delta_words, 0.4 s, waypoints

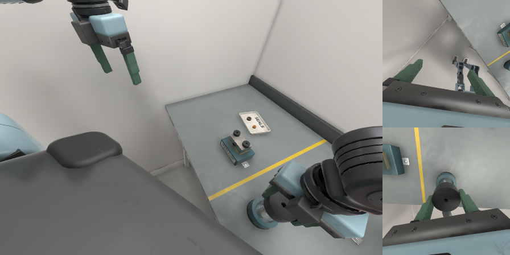R 209 342 58, -1 100 0, 64 0 -77, 59. L -190 162 335, 0 100 0, 85 0 -53, 110. Base. Camera 1289, 0 75 66, 100 0 0

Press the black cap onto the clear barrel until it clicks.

R down 15 tipaway 0 close 12 L right 0 B500500500
